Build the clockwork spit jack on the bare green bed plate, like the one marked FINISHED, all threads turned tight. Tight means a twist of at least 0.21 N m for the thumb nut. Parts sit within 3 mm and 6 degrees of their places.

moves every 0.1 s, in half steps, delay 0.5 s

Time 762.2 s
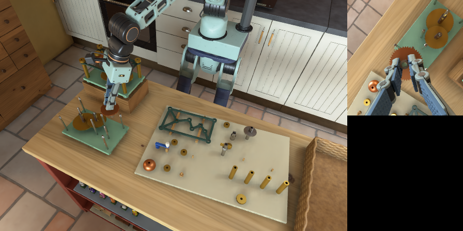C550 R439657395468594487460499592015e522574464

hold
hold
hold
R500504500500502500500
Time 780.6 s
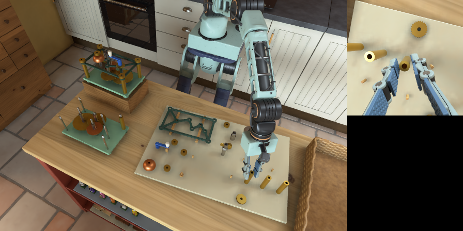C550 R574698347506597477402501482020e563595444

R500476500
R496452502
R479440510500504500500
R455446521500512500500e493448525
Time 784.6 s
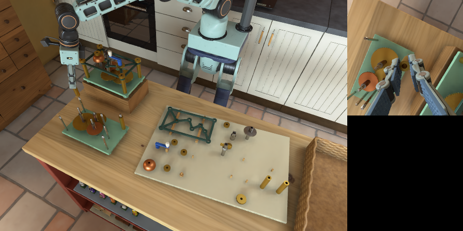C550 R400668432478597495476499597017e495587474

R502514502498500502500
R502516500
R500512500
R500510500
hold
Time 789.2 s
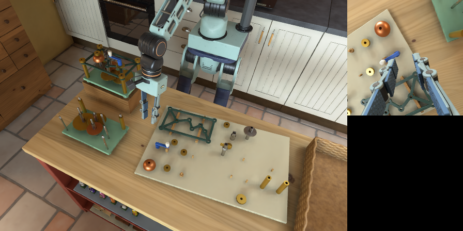C550 R487674391493598481415504552032e534563470

R612506448496472500500
R612506448494472501500
R610508448494472501500
R613508446494470501500
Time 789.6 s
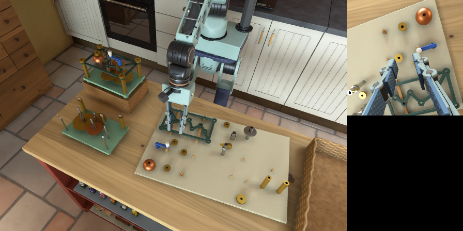C550 R512675379498597477405506532032e541564467

R613512446492472501500
R614514448492472501500
R608514449492472501500
R610516448492472501500
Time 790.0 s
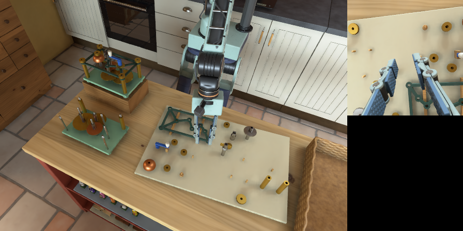C550 R536676367503596474401505510032e550568461

R608522447492472501500
R604530451492474501500
R579532462492480501500
R540526480494490501500
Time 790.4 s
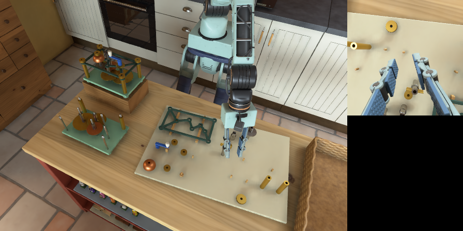C550 R561679355508595471401504488032e557576455

R513514493
R502504498
hold
hold
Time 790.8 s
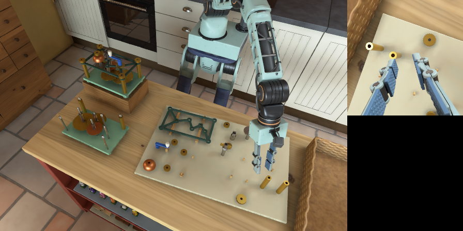C550 R584685344512594468405502468032e565588448

hold
R500508502
R500520504500498500500
R500534502
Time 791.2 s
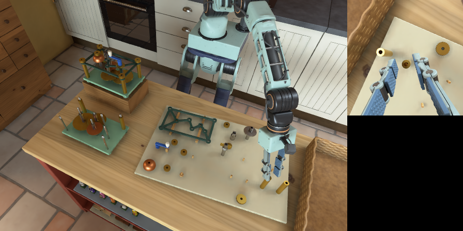C550 R588688342513593467406500465032e566590447

R500544500
R500540500
R500528500
hold
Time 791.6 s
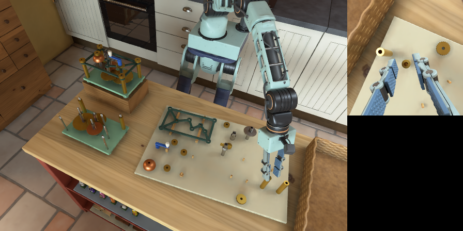C550 R588690343513593467406500465032e566590447

R500502500
hold
R500500498500500500468
hold
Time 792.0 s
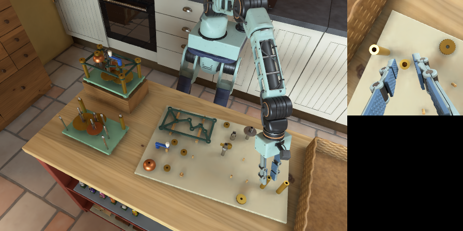C550 R588698343513593467406501465032e566594445

R500500500
hold
hold
hold
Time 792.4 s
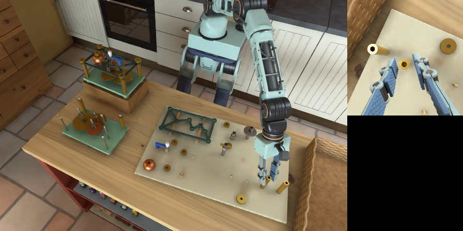C550 R588698343513593467406501465031e566594445

hold
hold
R500474500
R496450502
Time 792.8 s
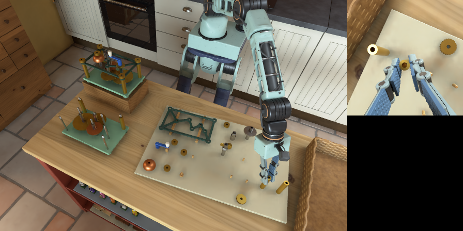C550 R588698343513593466406500465017e566594445

R473438507502506500500
R446442514502510500500
R417448521500514498500
R395454525500520500500
R386460528502522500500
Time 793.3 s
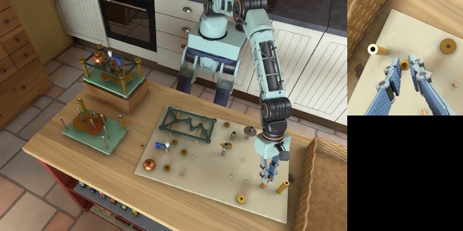C550 R588696343513593466406500465017e566593445

R382464529502522500500
R380470529500522500500e467464529
R380472529500522500500
R384474530502522500500
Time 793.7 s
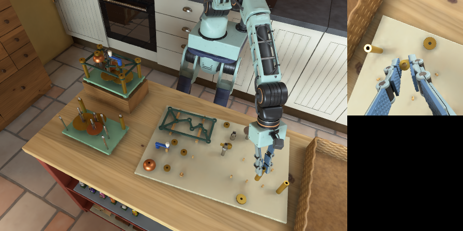C550 R574682346511593465404501473017e559580452

R378474531502522500500
R378478531502522500500
R382480529500522502500
R382480529500524502500
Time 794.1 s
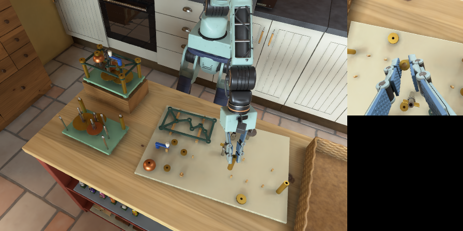C550 R548675353505593464401501490017e550571459

R382480529500524500500
R376482529500522500500
R376486531500522500500
R382488529500522502500
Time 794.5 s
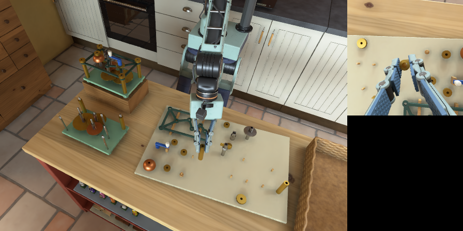C550 R524670359500594465400501505017e543568462

R380486529500524502500
R380488529500524500500
R378492531500522500500
R378496531500522502500
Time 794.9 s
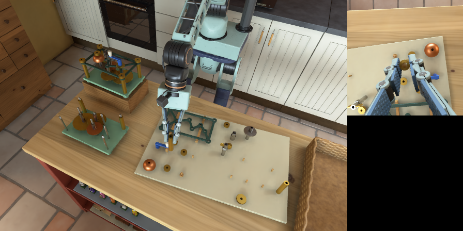C550 R497666366493594465403501522017e535567465

R380500529500522502500
R388510528500522502500
R399520525500520502500
R438520513500512502500
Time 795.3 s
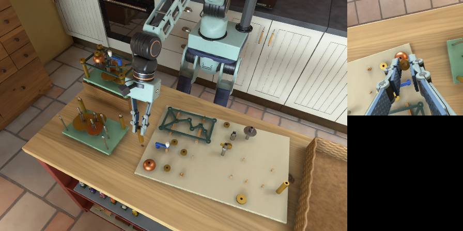C550 R467663373487594468409501541017e523571466

R475516505
R496506500
hold
R500500500
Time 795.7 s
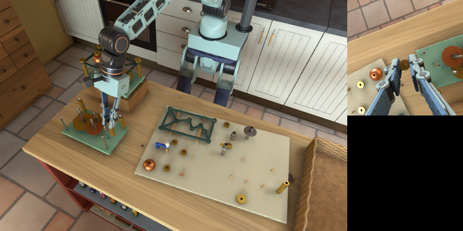C550 R442665380481594471417501556017e511580464

hold
hold
R500504502
R500510502500502500500
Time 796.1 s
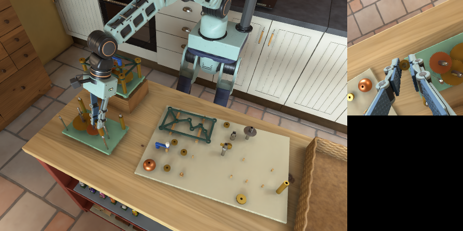C550 R436668381479594471419500558017e510582464

R500514500
R500514500
R500512500
R500510500
hold
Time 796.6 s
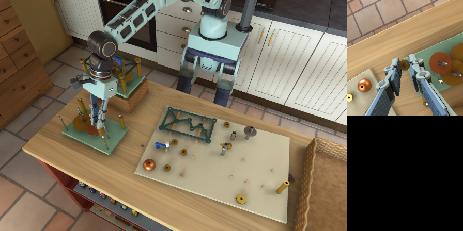C550 R436669382479594472419500559017e510583464

hold
hold
hold
R500520500
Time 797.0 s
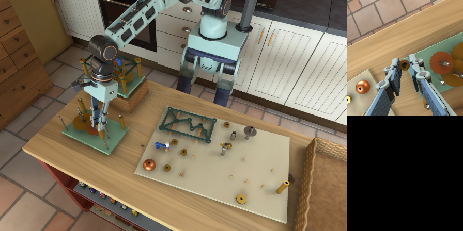C550 R436672382479594472419500559017e510583463

R500542500
R500562500
R500568500
R500572500
R500568500
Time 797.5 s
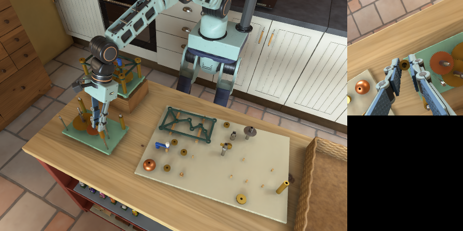C550 R436672382479594472419500559017e509584463

R500548500
R500524498
hold
hold
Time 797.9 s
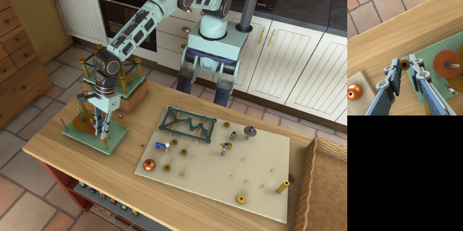C550 R436689382479594472419500559017e507590461

R500504500500500498510
hold
R500504500500500500500
hold
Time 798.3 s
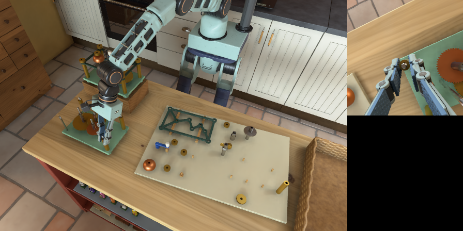C550 R436695382479594472419500559017e506593460

R500494500
R500474500e510488499
R502448500
R512432497500498500500
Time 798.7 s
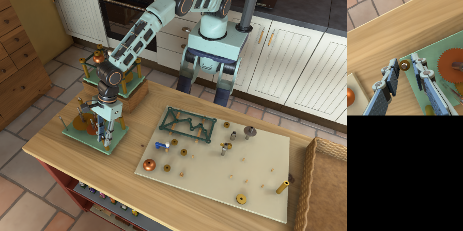C550 R436696382480594472419500559027e506593460

R527432495500494500505
R564446485502486498500
R601462475502480496500
R620476469502476496500
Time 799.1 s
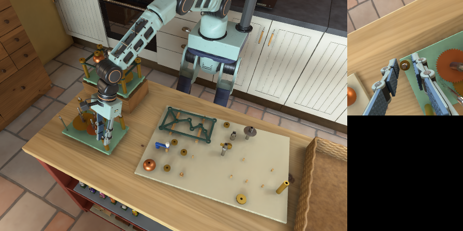C550 R436690382479594471419500559027e508590460

R624484467500474498500
R622488469500476498500
R622492469502476498500
R622494469500474498500
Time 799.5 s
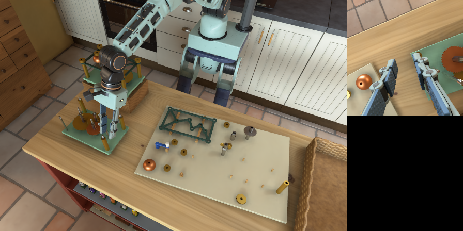C550 R449678378483594470414501551032e515580462

R624496467498474496500
R622496469498476498500
R626500468498474498500
R624500467498474498500
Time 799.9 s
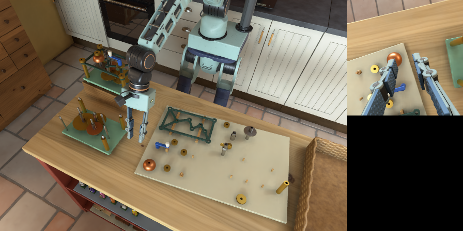C550 R477675371490594468406501534032e526573463

R624502469498474498500
R624502469498474498500
R624504469496476498500
R622506467496476500500
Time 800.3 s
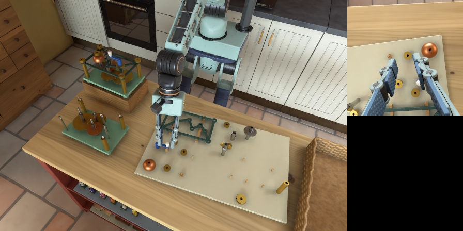C550 R501674365497594465402503517032e532570463

R624506467496474500500e542514482
R626508468494474499500e542518480
R622510469494476499500e538520482
R622510469494476497500e536526480
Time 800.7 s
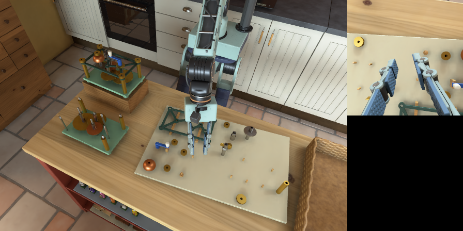C550 R532675356506593464400504495032e542570460

R624514467492476497500
R622518469492476499500
R620520469492476499500
R614528470492478499500
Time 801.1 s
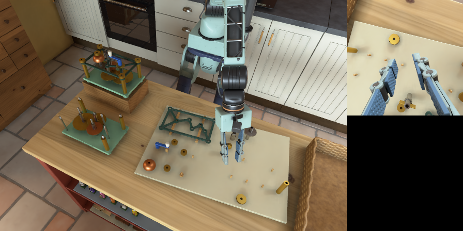C550 R559676349512592462403504476032e551574456

R606536473492480499500
R566530483494488499500
R527520493496494500500
R504508496
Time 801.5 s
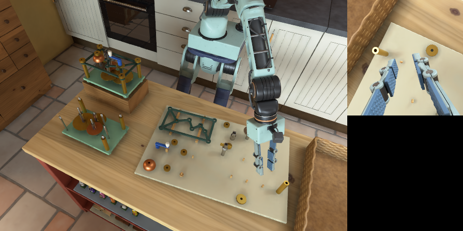C550 R586680342520590461409503459032e560583450

R500504500
hold
hold
R498508500
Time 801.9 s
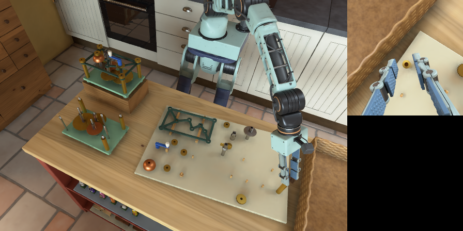C550 R601687338524589460414501449032e566592446

R498518500
R500534500
R500546500
R500542500
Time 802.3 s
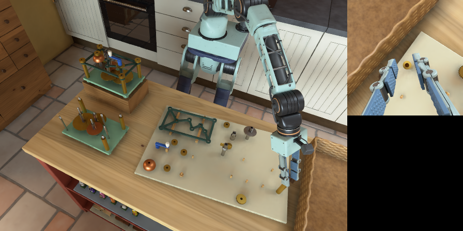C550 R602687338524588460414501449032e566592446

R498526500
R500512500
hold
hold
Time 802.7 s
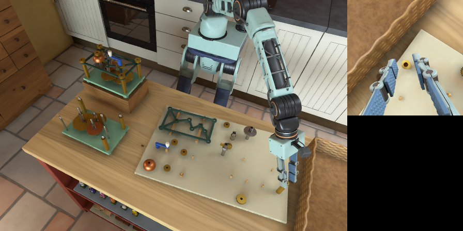C550 R601693338524588460414501449032e566594445

R498500500500500500468
hold
R500500500
hold
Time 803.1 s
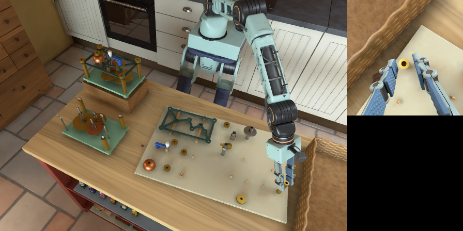C550 R601698338524588460414501449032e566597444

hold
hold
hold
hold
hold
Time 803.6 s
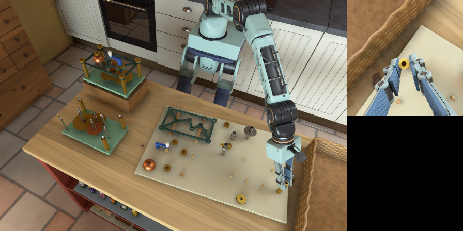C550 R601698338525588460414501449018e566597444

R500474500
R500450500
R498440502
R500452502
R500472500
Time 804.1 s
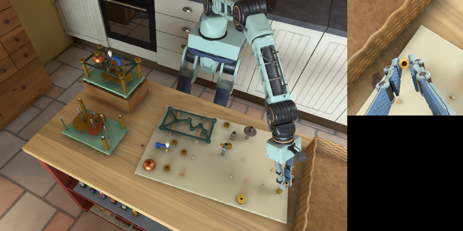C550 R601698338524588460414501449017e566597444

hold
R500498498
hold
hold
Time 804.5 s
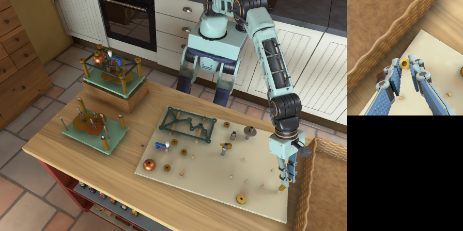C550 R601688338525588460414501449017e566592446

B500497500
B500491500
R498498502 B500485500
B499479500
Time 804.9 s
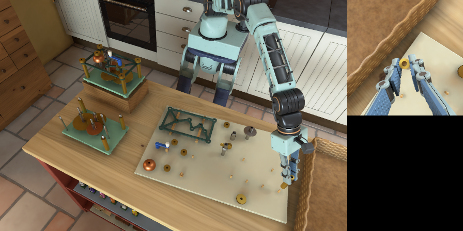C550 R601686338525588460414501449017e566591446

B499474500
B500470500
B500467500
B500465501
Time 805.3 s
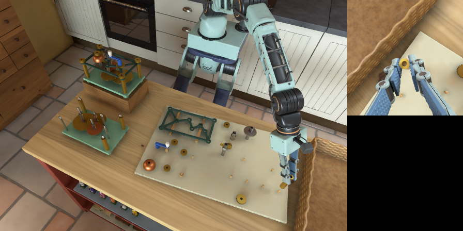C550 R599686339524588460414501449017e563591448

B500466501
B500467500
B499470500
B499473500
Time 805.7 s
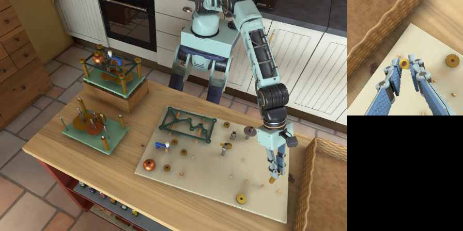C550 R588686344524588460414501449017e551591454

B500477500
B500482500
B500488500
B500494500
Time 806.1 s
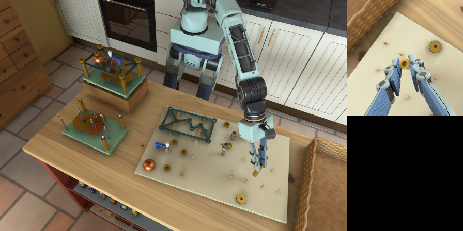C550 R575686351525588460414501449017e538591460

hold
hold
hold
hold
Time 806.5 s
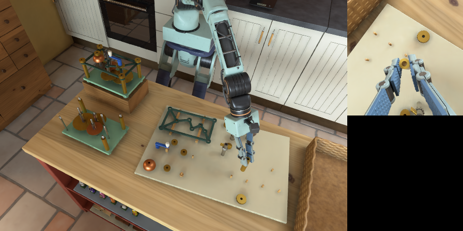C550 R567686355525588460414501449017e530591464

R494490501500502500500
R481478506500504500500
R446464514500510500500
R413460525500518500500
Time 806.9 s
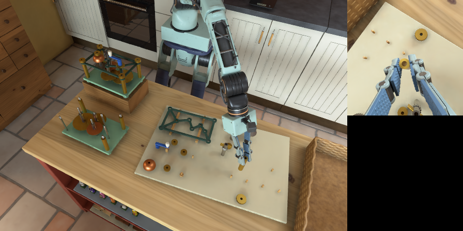C550 R566686356525588460414501449017e530591464

R394462529500522500500
R390468530502524500500
R390474530502524500500
R384476532502524500500
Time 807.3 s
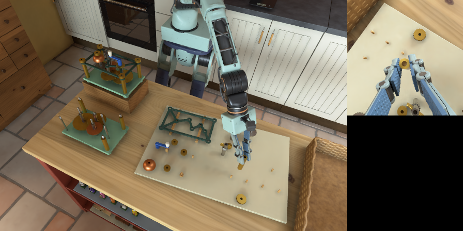C550 R563683357523588459413501451017e528586466

R386478532502524500500
R384480532502526500500
R386482530502526500500
R384482530500524500500
